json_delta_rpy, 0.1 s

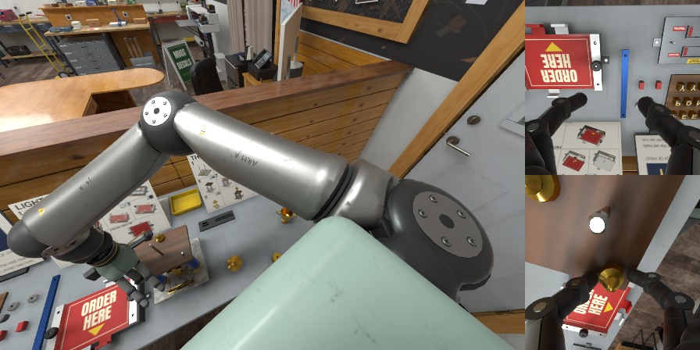R 456 157 197, -1 0 -100, -98 -18 1, 30, tips 0 -25 145, 23 100 130, 0 23 147, -23 101 130. L 513 500 262, 0 0 -100, 33 94 0, 55, tips 0 37 145, 23 -102 129, 0 -36 147, -23 -103 129. Base. Camera 116 -46 786, 51 -42 -75, -63 -77 0

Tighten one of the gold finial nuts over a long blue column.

{"right": {"position": {"x": 0.8, "y": -0.8, "z": 0.7}, "rotation": {"roll": 0.4, "pitch": -0.2, "yaw": 10.3}, "index": {"index_x": 0.0, "index_y": 1.1, "index_z": 0.0}}}
